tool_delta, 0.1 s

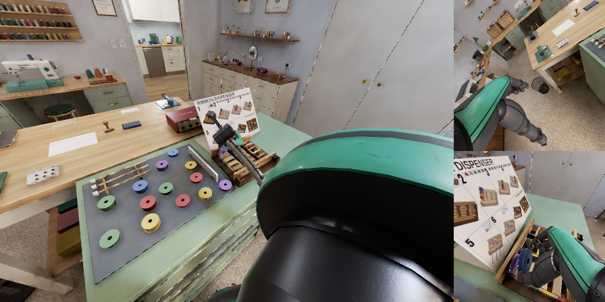R 15 436 590, -31 85 42, 76 -5 65, 33, tips 15 13 125, 15 77 125, 6 45 63, -10 43 56, -22 42 50. L -564 108 -185, 0 100 0, 74 0 -67, 96, tips 15 12 123, 21 -106 124, 4 -106 125, -13 -107 122, -28 -104 102. Base. Head -48 37. Camera 563, 3 63 77, 100 -4 0

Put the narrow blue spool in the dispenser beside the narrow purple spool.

R493507500500501508485t501513499i501488498m500499500r500500500l501499501 L500500500500500500500 B500500500
